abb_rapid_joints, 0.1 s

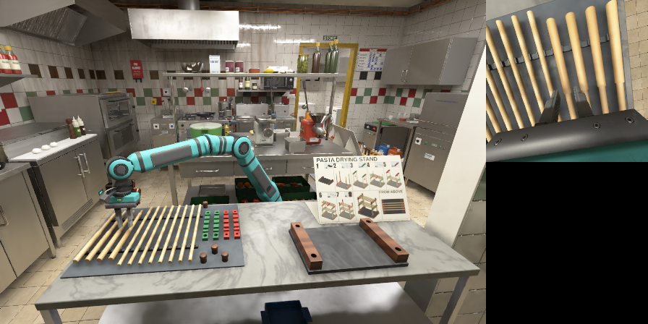R joints 77 28 66 9 80 122, 292 -866 67, 17 -6 -98, -34 -94 0, 27. Base. Camera 1146 -753 589, -85 40 -34, 42 91 0
MoveAbsJ [77.2,28.0,65.9,9.0,80.2,121.8], vmax, fine, tool0;
g_MoveTo 27.4;
Set_base [0.0,0.0,0.0];

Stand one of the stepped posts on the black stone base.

MoveAbsJ [77.0,28.2,67.3,8.8,78.8,121.8], vmax, fine, tool0;
